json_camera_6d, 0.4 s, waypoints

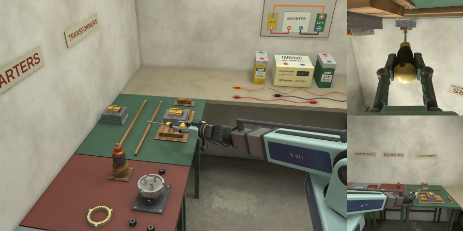R 23 49 1418, -77 -12 63, -60 49 -64, 33. Base. Camera 890, -3 -86 -51
{"arm": {"position": [0.023, 0.049, 1.418], "rotation": [0.230, 0.866, 0.444, -0.599, 0.485, -0.637], "gripper": 0.033}, "base": [0.000, 0.000, 0.000]}

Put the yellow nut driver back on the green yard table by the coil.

{"arm": {"position": [0.030, 0.145, 1.404], "rotation": [0.058, 0.872, 0.485, -0.622, 0.412, -0.666], "gripper": 0.000}, "base": [0.000, 0.000, 0.000]}
